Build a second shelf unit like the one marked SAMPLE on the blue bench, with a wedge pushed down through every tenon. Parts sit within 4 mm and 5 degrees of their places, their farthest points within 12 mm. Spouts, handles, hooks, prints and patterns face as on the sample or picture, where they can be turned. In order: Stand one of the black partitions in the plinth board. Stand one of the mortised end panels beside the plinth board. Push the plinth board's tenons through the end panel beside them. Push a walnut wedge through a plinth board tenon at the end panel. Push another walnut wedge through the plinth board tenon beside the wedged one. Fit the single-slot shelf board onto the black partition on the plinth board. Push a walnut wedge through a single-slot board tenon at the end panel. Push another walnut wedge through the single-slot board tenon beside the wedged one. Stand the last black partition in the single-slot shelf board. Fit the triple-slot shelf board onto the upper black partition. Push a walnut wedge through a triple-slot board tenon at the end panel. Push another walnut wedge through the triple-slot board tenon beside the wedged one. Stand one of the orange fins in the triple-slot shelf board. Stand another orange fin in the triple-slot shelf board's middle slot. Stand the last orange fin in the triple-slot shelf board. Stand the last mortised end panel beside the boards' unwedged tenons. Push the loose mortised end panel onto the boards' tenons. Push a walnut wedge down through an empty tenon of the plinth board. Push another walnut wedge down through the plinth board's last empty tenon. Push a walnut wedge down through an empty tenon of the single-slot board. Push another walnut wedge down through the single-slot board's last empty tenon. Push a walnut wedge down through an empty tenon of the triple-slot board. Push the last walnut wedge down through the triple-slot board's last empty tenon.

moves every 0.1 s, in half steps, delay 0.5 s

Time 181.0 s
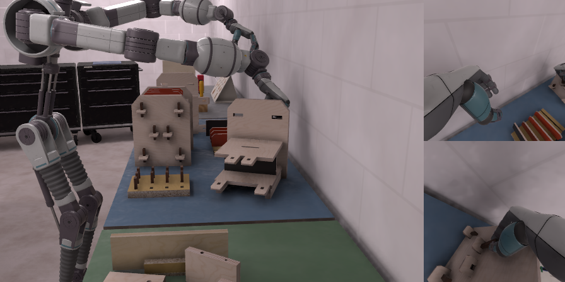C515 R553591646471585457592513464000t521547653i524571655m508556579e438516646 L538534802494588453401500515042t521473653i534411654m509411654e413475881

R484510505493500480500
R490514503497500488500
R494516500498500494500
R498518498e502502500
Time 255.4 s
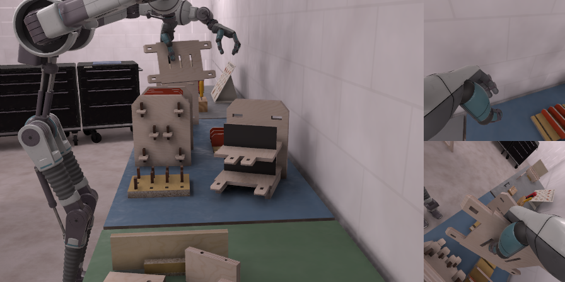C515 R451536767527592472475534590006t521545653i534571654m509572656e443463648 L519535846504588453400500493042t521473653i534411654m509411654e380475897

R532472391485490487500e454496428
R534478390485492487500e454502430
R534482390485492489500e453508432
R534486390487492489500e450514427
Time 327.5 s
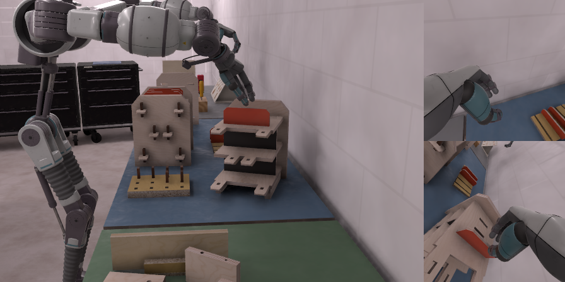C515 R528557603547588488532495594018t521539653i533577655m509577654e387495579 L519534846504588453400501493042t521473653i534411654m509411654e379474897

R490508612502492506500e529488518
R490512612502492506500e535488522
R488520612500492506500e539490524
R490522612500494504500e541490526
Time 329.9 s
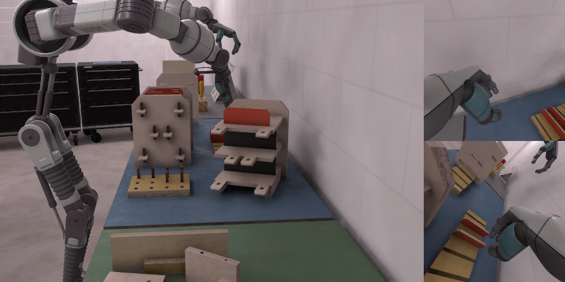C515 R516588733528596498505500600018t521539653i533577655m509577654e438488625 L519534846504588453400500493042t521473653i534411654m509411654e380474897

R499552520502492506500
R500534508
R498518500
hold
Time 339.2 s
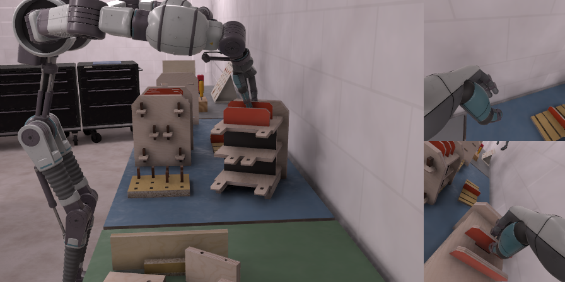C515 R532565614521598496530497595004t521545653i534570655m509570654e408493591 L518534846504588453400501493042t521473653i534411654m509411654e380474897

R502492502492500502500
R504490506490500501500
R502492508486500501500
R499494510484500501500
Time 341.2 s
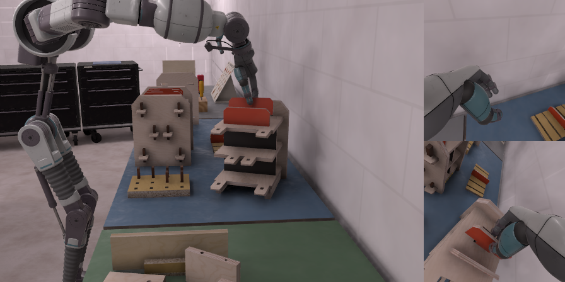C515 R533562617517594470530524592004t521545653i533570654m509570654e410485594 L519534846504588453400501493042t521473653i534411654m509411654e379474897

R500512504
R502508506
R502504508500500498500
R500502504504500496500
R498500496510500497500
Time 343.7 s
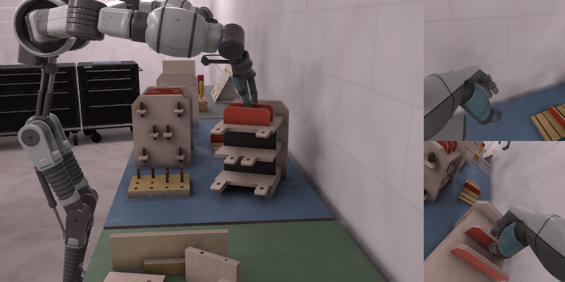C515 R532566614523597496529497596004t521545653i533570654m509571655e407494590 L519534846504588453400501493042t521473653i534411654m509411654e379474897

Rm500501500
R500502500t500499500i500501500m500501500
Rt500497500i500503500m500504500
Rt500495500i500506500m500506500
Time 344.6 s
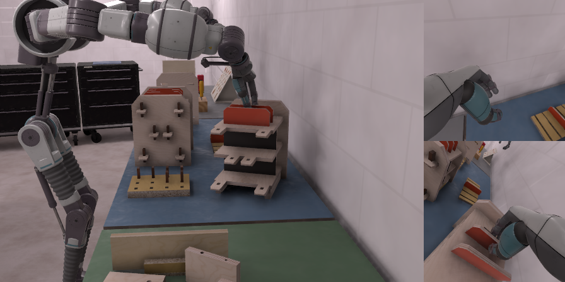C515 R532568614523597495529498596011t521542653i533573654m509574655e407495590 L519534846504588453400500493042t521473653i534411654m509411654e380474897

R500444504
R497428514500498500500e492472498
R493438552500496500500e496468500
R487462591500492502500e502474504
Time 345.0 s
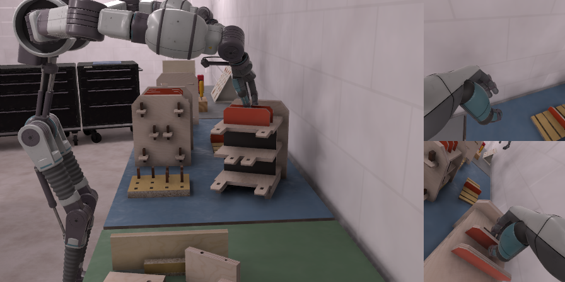C515 R532568614523597495529498596018t521539653i534577654m509578655e407495590 L519534846504588453400501493042t521473653i534411654m509411654e379474897

R484486615498490502500e502486504
R484496619500490502500e510488508
R484508619500492500500e513490511
R484514617500492500500e517492515
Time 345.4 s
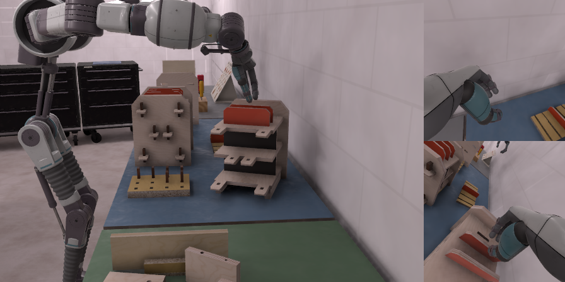C515 R531555618524597496528497596018t521539653i534577654m509577655e405490590 L519534846504588453400501493042t521473653i534411654m509411654e380474897

R482526613500492502500e525498519
R482532613502492502500e527500521
R484538613502492500500e531502524
R486540611500492500500e533502528
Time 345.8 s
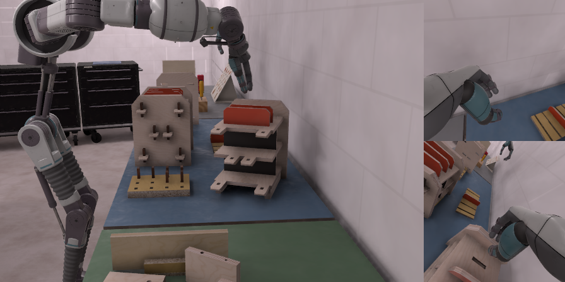C515 R529554639522597496522499597018t521539653i534577654m509577655e406487591 L519535846503588453400500493042t521473653i534411654m509411654e380475897

R484546609500492500500e536504532
R484548609502494500500e538506536
R485552607502494500500e540508538
R485554605500494500500e542510542
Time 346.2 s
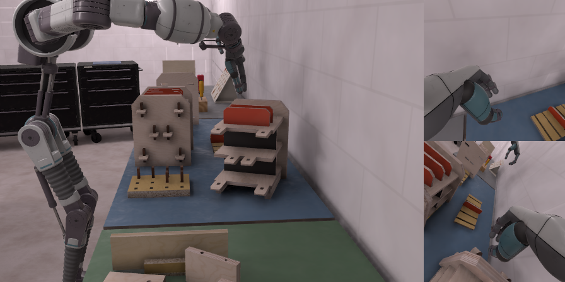C515 R525559662522598497518499598018t521539653i534577654m509577655e411486595 L519535846504588453400500493042t521473653i534411654m509411654e380474897

R485560603500492500500e546514546
R487556603500492500500e543514550
R485560603502492502500e545518554
R485560601500494500500e545520558
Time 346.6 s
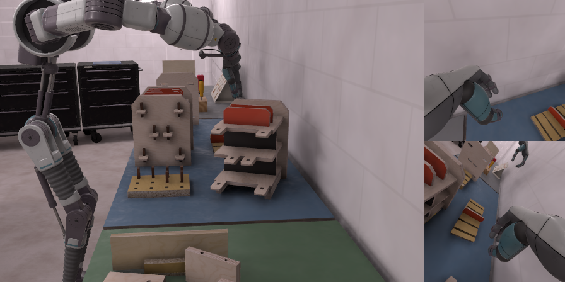C515 R523568685522598498513499599018t521539653i534577654m509577655e418486601 L519534846504588453400501493042t521473653i534411654m509411654e379474897

R485564599500492500500e545524560
R485566599500490500500e545530564
R485572595500490500500e543538566
R488574587500488500500e539544566
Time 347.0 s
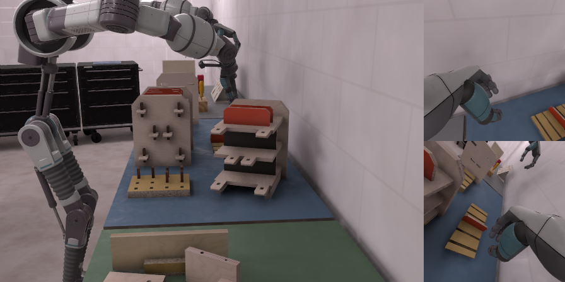C515 R520580706521598498508500600018t521539653i534577654m509577655e428489611 L519534846504588453400500493042t521473653i534411654m509411654e380474897

R490572572500488500500e531550558
R493570552500486500500e524554545
R497556528e513544527
R500538508502496500500e503530512
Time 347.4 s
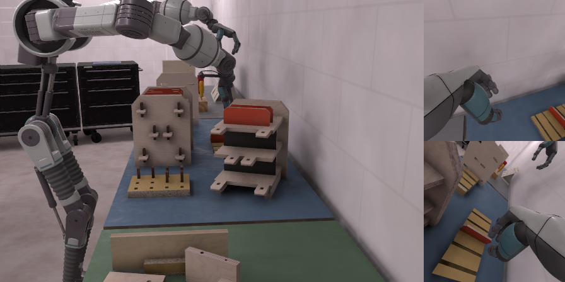C515 R517593726520598499502500600018t521539653i534577654m509577655e437493623 L519534846504588453400500493042t521473653i534411654m509411654e380474897

R500516500
hold
hold
hold
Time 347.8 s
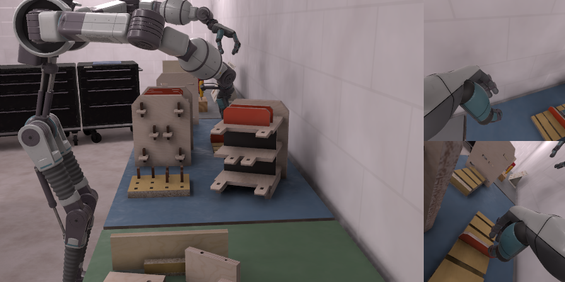C515 R515607739520598501493501600018t521539653i534577654m509577655e444503635 L519535846504588453400500493042t521473653i534411654m509411654e380474897

hold
hold
R500514500
R500528500
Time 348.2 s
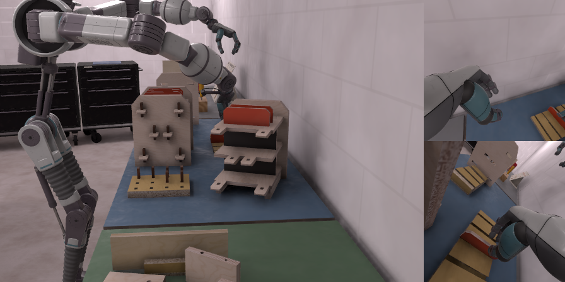C515 R515611740520598502492500600018t521539653i534577654m509577655e445507637 L519534846504588453400501493042t521473653i534411654m509411654e379474897

R500542502
R502540502
R502532500
R500520500
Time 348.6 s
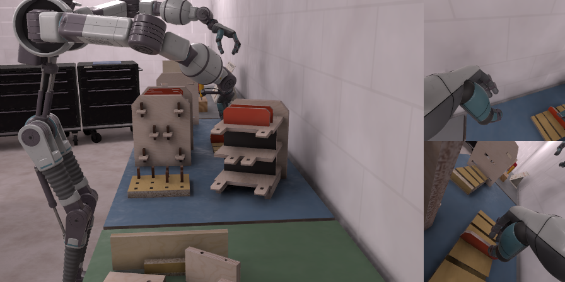C515 R515611740520598502492500600018t521539653i534577654m509577655e445507637 L519534846504588453400500493042t521473653i534411654m509411654e379474897

R500510500
Re504496506
hold
R500498500498498500500t500502500i500499500m500498500
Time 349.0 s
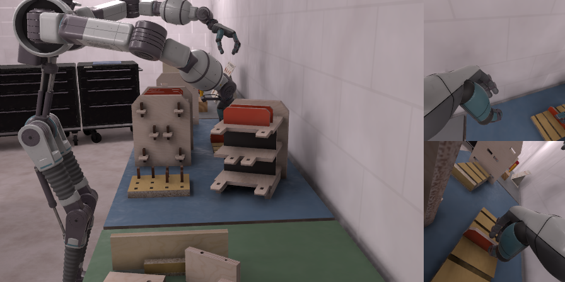C515 R515619740520598502492500600018t521539653i534577654m509577655e445512638 L519534846504588453400500493042t521473653i534411654m509411654e379474897

Rt500505500i500496500m500495500
R500500500500500500500m500495500
Rt500505500i500495500m500495500
Rt500504500i500495500m500495500
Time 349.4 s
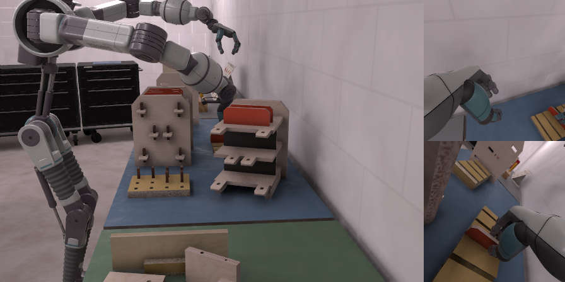C515 R515621740520598502492500600018t521539653i534577654m509577655e445514639 L519534846504588453400501493042t521473653i534411654m509411654e379474897

Rt500504500i500495500m500495500
Rt500501500i500499500m500499500
Rt501506498i499498499m500498498
Rt501512496i499496498m499495497
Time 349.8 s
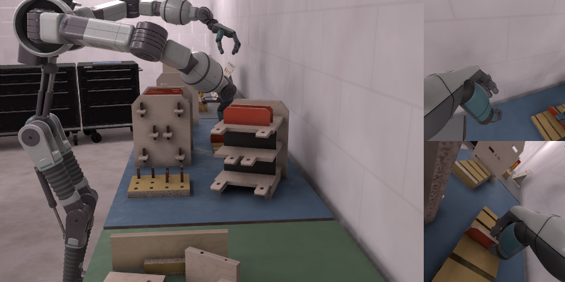C515 R515621740520598501492500600010t521543653i534574654m509573655e445513640 L519534846504588453400500493042t521473653i534411654m509411654e380474897

Rt502515495i499494498m499493497
Ri499494498m499493497
Ri499493498
Rt501513496
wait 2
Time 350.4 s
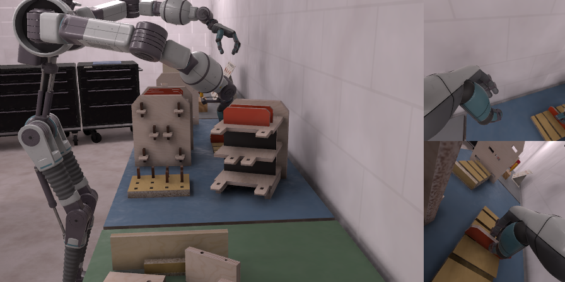C515 R515621740520598501492500600005t521545653i534571655m509570655e445513639 L519534846504588453400500493042t521473653i534411654m509411654e380474897

R500478500
R500452500
R503426490500502500500
R501418478502504500500e490448467
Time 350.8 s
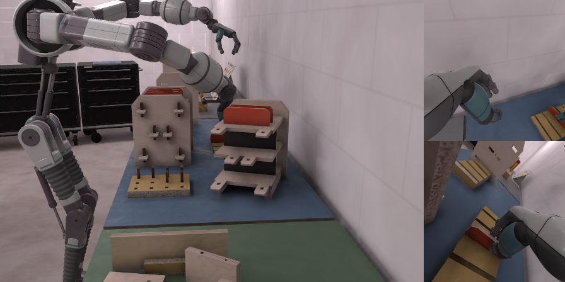C515 R515621740520598501492500600004t521545653i534570655m509570655e445513639 L519534846504588453400501493042t521473653i534411654m509411654e379474897

R504410460504506500500e482444455
R507402448504506502500e475448447
R511400434504508502500e467454438
R512406427504508502500e463460438
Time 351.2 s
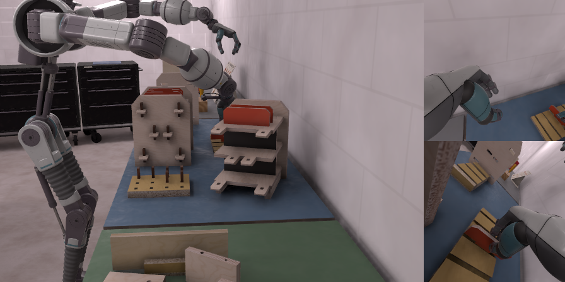C515 R515614740520598501492500600004t521545653i534570655m509570655e445511638 L519534846504588453400501493042t521473653i534411654m509411654e379474897

R512412421504508502500e459466438
R514414419506508502500e459470442
R514422413504508502500e457476444
R517426409504508502500e459482448
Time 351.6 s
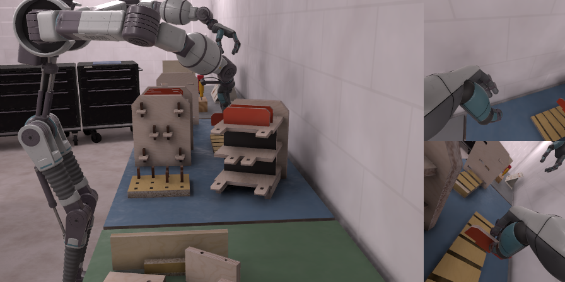C515 R516596732520598503496498600004t521545653i534570655m509570655e441500630 L519534846504588453400501493042t521473653i534411654m509411654e379474897

R519428405504506500500e459484450
R519434403504506500500e460486454
R519440401504506502500e462490458
R521442399504508502500e464492464
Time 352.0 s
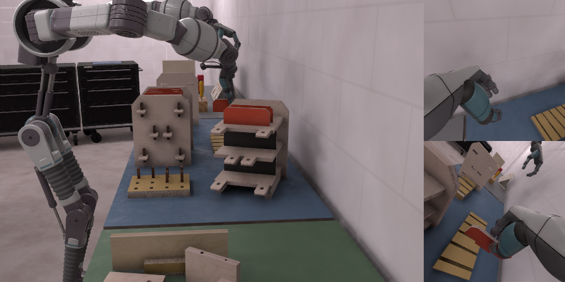C515 R519578716519598505502494600004t521545653i534570655m509570655e433493617 L519534846504588453400501493042t521473653i534411654m509411654e379474897

R521446395e466494468
R521450395502506500500e467494470
R519458393502506502500e473498475
R521458393502508502500e477498479
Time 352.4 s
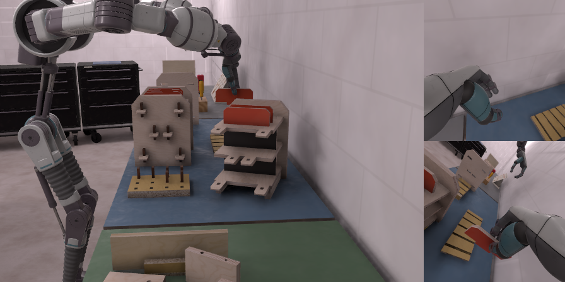C515 R522564697519598507507491599004t521545653i534570655m509570655e424489607 L519535846504588453400500493042t521473653i534411654m509411654e380475897

R526456391504508500500e479496483
R524462391504508500500e485498487
R522472387504508502500e487504489
R522478385504510502500e492504492
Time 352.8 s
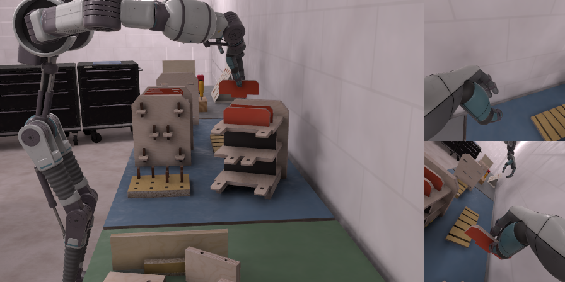C515 R526553675519598509511489599004t521545653i534570655m509570655e417488600 L519534846504588453400500493042t521473653i534411654m509411654e379474897

R524490385504512500500e494508494
R524508391506512500500e502514500
R519538411508514500500e500524498
R513564435506514502500
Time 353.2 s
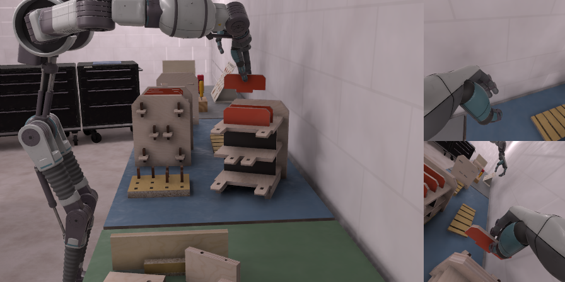C515 R530545653519598511516486598004t521545653i534570655m509570655e413488596 L519534846504588453400501493042t521473653i534411654m509411654e379474897

R506574464504512502500
R505562486e496540496
R500548498
R498538500
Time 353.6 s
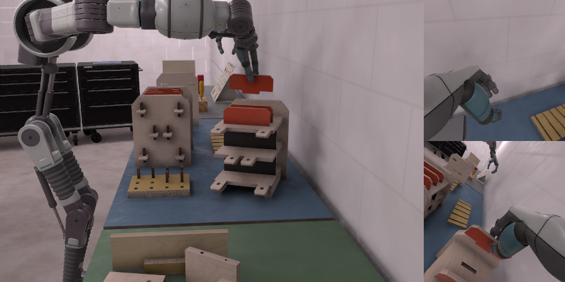C515 R535544631519597514524481595004t521545653i534570655m509570655e412490595 L519534846504588453400501493042t521473653i534411654m509411654e379474897

R500516502
R498506500
hold
hold
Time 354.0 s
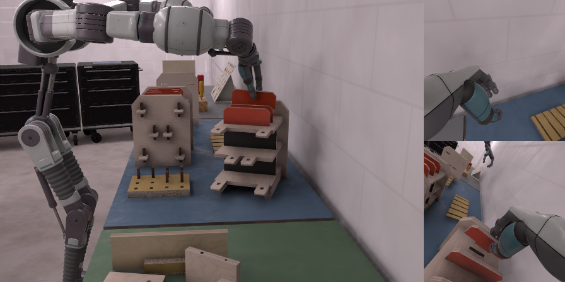C515 R536558624519597516530479593004t521545653i534570655m509570655e412497594 L519534846504588453400501493042t521473653i534411654m509411654e379474897

hold
R500508498504500500500
R500514496506498498500
R500516492e502524502
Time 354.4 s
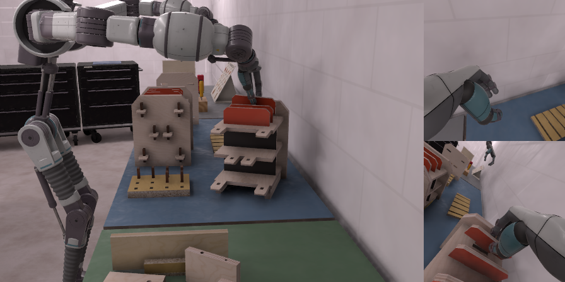C515 R536561624519597515530479593004t521545653i534570655m509570655e412500594 L519534846504588453400501493042t521473653i534411654m509411654e379475897

R500510492e500522502
R497506490502500500500
R496504494500500502500
R500504500492500504500
R506500508484498505500
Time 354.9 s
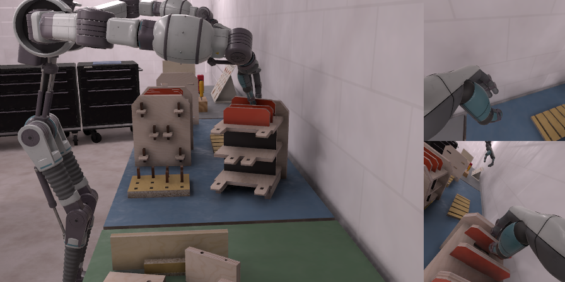C515 R536563624520596518529477593004t521545653i534570655m509570655e412501594 L519534846504588453400500493042t521473653i534411654m509411654e380475897

R509498514480498505500
R509498516480498505500
R505500512484500503500
R502500506488500501500
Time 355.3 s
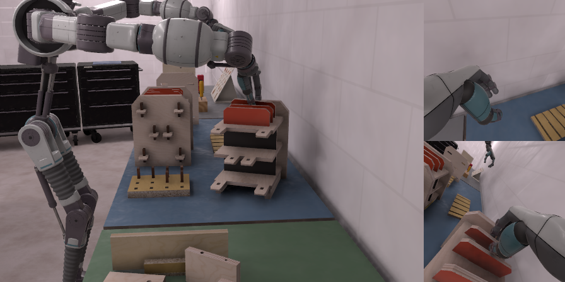C515 R535565622519596518529477593004t521545653i534570655m509570655e412504595 L519534846504588453400501493042t521473653i534411654m509411654e380474897

R498500504492500500500
R496502506494500498500
R496504504496500496500
R498502504496500494500
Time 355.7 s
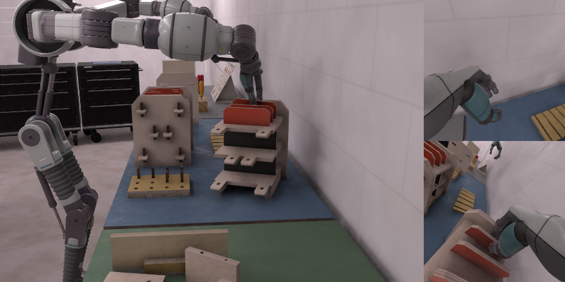C515 R537565624516599506529490595004t521545653i534570655m509570655e415501597 L519534846504588453400500493042t521473653i534411654m509411654e380474897

R498500504496500496500
R498500504496500496500
Ri498493497m500493497
hold
